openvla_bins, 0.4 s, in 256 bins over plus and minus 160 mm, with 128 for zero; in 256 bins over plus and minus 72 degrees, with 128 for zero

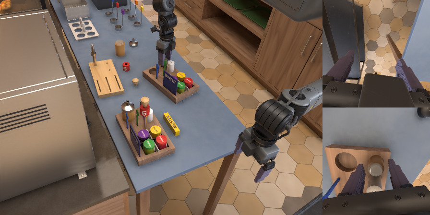R 17 -240 1337, -5 70 71, 57 -56 60, 52. L 264 169 798, -5 70 71, -38 -67 64, 94. Base. Camera 851, 5 -70 -71

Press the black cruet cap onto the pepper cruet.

128 98 126 128 128 128 140 128 128 128 128 128 128 255 128 128 128
